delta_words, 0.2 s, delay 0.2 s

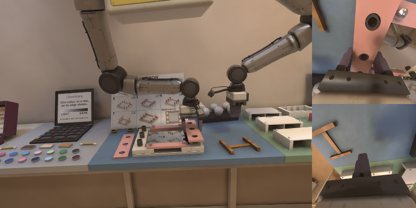R 323 263 775, -1 100 0, 6 0 100, 0. L 129 298 743, 0 100 0, -100 0 5, 54. Base. Camera 361, -2 24 97, 100 8 0

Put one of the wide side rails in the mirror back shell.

R right 0 L down 16 close 10 B500500500
